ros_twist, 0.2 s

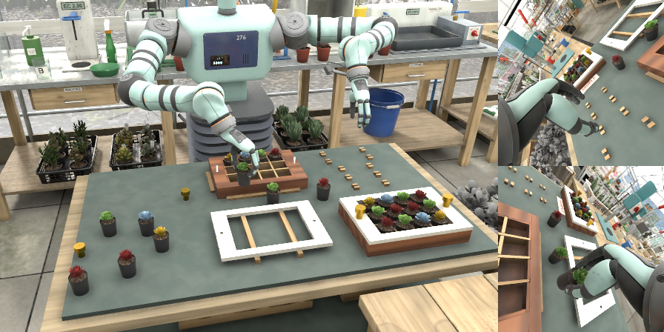R 626 -61 119, 0 0 -100, 71 71 0, 32, tips 13 14 104, 18 59 105, 3 59 105. L 501 300 173, 0 0 -100, -100 0 0, 50, tips 13 -8 105, 18 -71 106, 3 -70 105. Base. Camera 1616 -262 699, -85 18 -49, 21 98 0

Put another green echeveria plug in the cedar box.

right_twist: {linear: {x: -0.132, y: 0.135, z: 0.077}, angular: {x: 0.00, y: 0.00, z: 0.00}}
right_gripper: {position: 0.017}
right_thumb: {thumb_x: 0.000, thumb_y: 0.000, thumb_z: 0.000}
right_index: {index_x: 0.000, index_y: 0.000, index_z: 0.000}
right_middle: {middle_x: 0.000, middle_y: 0.000, middle_z: 0.000}
left_twist: {linear: {x: 0.000, y: 0.000, z: 0.000}, angular: {x: 0.00, y: 0.00, z: 0.00}}
left_gripper: {position: 0.050}
left_thumb: {thumb_x: 0.000, thumb_y: 0.000, thumb_z: 0.000}
left_index: {index_x: 0.000, index_y: 0.000, index_z: 0.000}
left_middle: {middle_x: 0.000, middle_y: 0.000, middle_z: 0.000}
cmd_vel: {linear: {x: 0.000, y: 0.000}, angular: {z: 0.00}}
